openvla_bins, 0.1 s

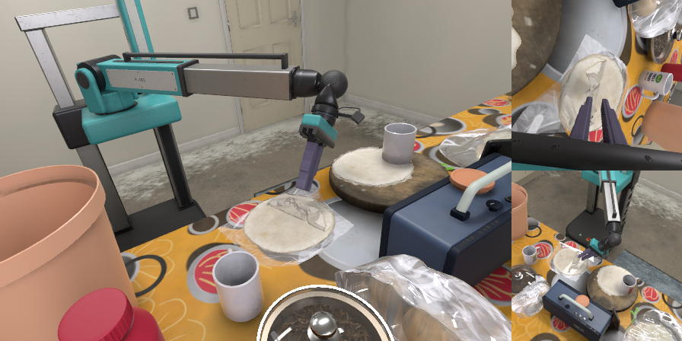R 122 37 761, -29 96 -4, -54 -20 -82, 18. Camera 1246, -12 -86 -50

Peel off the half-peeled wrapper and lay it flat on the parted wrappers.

125 126 126 138 131 121 36
